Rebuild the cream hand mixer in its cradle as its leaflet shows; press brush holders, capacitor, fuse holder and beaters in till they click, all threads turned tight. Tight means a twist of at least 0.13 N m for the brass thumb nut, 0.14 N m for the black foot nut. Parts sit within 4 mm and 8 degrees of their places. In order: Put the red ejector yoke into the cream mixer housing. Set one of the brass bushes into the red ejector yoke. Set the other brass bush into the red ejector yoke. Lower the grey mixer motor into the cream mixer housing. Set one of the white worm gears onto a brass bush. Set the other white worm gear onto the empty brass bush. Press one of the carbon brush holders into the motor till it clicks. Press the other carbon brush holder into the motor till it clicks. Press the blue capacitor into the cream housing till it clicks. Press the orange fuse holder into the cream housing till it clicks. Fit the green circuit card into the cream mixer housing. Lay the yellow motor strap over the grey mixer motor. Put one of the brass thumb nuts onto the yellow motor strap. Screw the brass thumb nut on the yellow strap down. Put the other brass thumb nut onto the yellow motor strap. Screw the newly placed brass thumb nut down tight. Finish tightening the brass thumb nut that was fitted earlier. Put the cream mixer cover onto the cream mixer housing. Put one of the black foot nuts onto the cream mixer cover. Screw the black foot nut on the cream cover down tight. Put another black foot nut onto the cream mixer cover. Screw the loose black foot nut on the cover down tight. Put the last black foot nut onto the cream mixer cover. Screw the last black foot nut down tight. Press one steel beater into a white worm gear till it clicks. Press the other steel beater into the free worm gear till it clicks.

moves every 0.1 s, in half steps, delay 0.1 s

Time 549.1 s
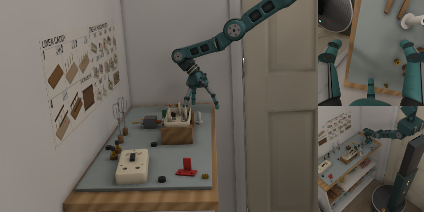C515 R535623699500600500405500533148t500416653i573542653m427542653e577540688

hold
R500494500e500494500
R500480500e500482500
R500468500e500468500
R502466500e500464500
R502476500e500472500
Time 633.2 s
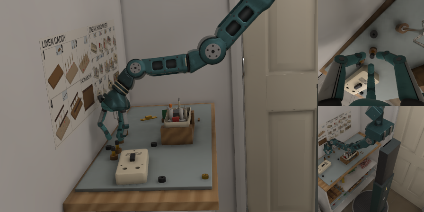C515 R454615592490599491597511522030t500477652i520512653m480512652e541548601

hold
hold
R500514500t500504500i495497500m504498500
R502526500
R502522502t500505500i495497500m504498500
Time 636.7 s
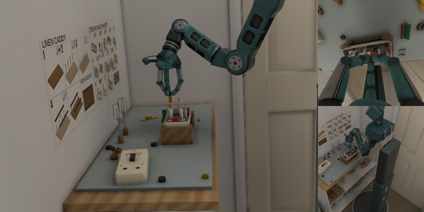C515 R504589637497600494574506567007t500488651i509505651m488507652e569562620

R505530507
R500520502
hold
hold
hold
R498514502496500500500
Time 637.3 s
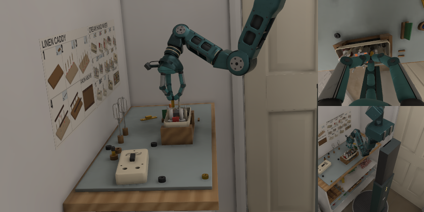C515 R506594638498600494573505568007t500488651i509505651m488507652e570563620

R498530502492500501500
R500538502
R500538502
R500528500
R500516498
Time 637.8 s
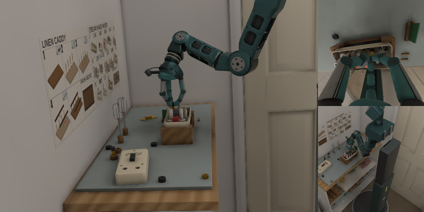C515 R505601639498600490573508568007t500488651i509505651m488507652e572563620

R500510498
R500510500
R500514500
R500516500
R500518500t500524485i469483474m533482472
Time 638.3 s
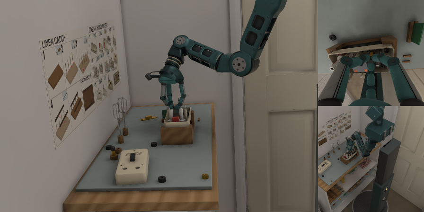C515 R505605639498600490573508568007t500489651i509505651m488507652e572564620

R500520500
R500524500
R500528500
hold
Rt500524484i469482473m531482474
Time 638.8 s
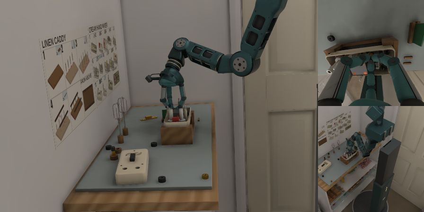C515 R505607639497600491573509568007t500489651i509505651m489507651e572564619

R500512500
R500504500
R500498500
R500494500
hold
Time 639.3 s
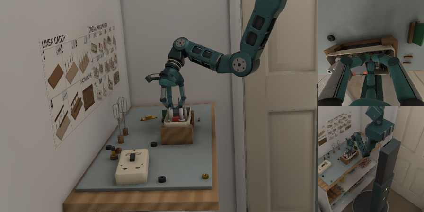C515 R505607639498600490573508568007t500489651i509505651m488507651e573564619

R500494500
hold
hold
R500498500t500519489i475486481m525485482
R500500500t500507497i491495495m509495495
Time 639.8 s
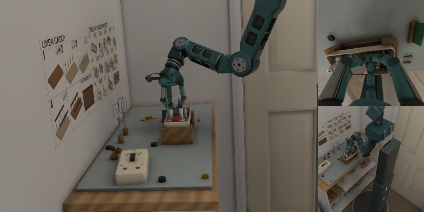C515 R505606639498600490573508568007t500488651i509505651m488507651e572564619

R500498500t500499500i501500500m499500500
R500494500t500499500
R500486500t500498499i501501499m499501499
R502474500t500498499i501501499m499501499
R502464498t500494500i506503500m496502500
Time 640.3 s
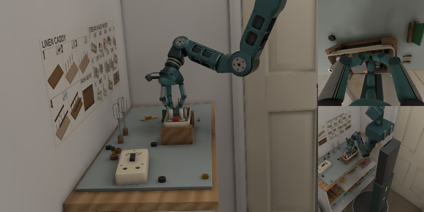C515 R505605639498600490573508568012t500486652i511506652m486508652e572564620

R499458494t500493501i508505501m494503501
R492460477498502500500t500493501
R483466456498506500500i505503501
R472478427500510500500m498501500
R464492404500514500500
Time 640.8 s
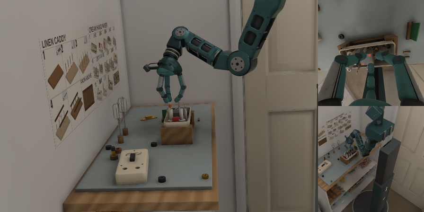C515 R503595634497599490574509566027t500478652i519511652m481511652e570563619

R457500395500518500500
R451506398500522502500
R443514409498524504500
R434522418498524504500
R423528427498522502500
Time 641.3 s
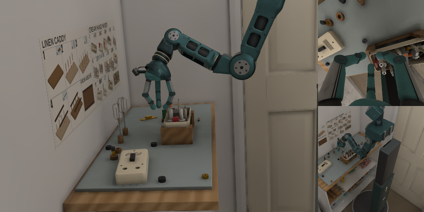C515 R491595608495599490585509552029t500477652i520511653m480512652e568564608

R417534435498522502500
R412538438500524504500
R412538438500524504500
R414538438498520504500
R416538443498518504500
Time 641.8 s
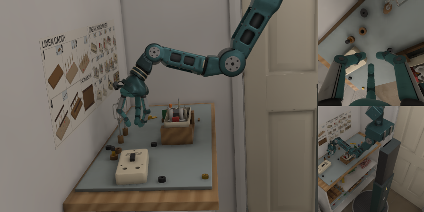C515 R469604589493599490594510533029t500477652i520511653m480512652e556558600

R427536452500514504500
R442532463500510504500
R466528480500506502500
R487520493
R498512502
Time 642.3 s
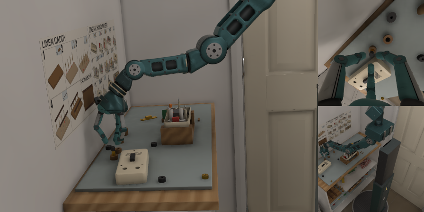C515 R452613577491599490597511522029t500477652i520511653m480512652e540545594

R500504502
hold
hold
hold
hold
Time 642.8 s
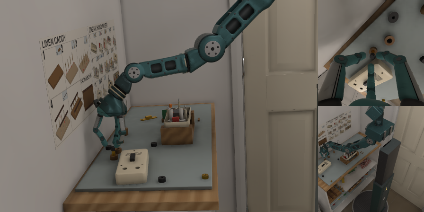C515 R452615577490599490597512522029t500477652i520511653m480512652e539544593

R500512502t500504500i495497500m504498500
R502524502
R500520502t500504500m504498500
R500512502t500504500i495497499m504498500
R500504500t500504500i495497500m504498500
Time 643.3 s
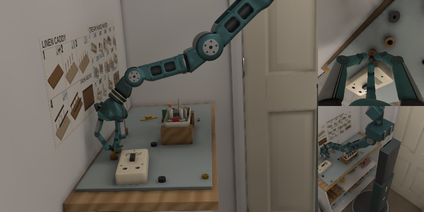C515 R452618577490599490597512522021t500481652i515509653m483510652e537543593

Rt500504500m504498500
Rt500504500i496498500m504498500
Rt500504501i495497500m504498500
Rt500500499i498499499m502499499
Rt500510494i485492490m514492491
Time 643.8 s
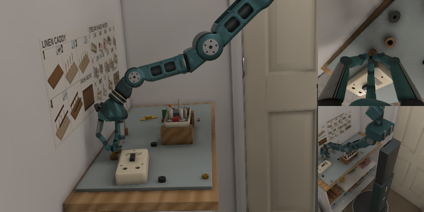C515 R452619577490599490597512522011t500486653i511506654m487508653e537543593

Rt500519488i475485480m525485481
hold
R500492500i477487483m523486483
R500484500i478487484m523487484
R500478500
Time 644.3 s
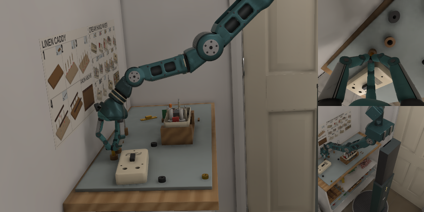C515 R452618577490599490597512522008t500487651i509505651m488507651e538543593

R500474500
R502472502
R507474507
R522472522
R540468539
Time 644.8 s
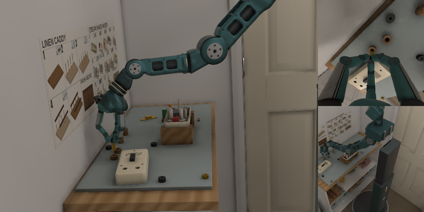C515 R453611578490599490597512522008t500487651i509505651m488507651e541547594

R559464553t500519489i476486482m524485482
R570460562t500521487i474485479m527484479
R573458566t500524485i471483476m530482476
R573458566t500525484i470482474m531481474
R571458566m531481474
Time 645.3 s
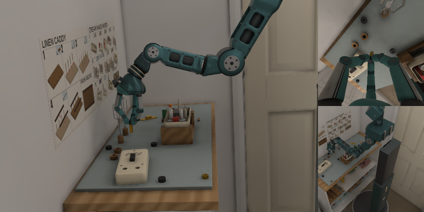C515 R470600594489599490597513522007t500487651i509505651m489507651e556559601

R571458566502500496500
R571456566503500494500
R569456566503500494500
R569456566503500494500
R571456566505500494500
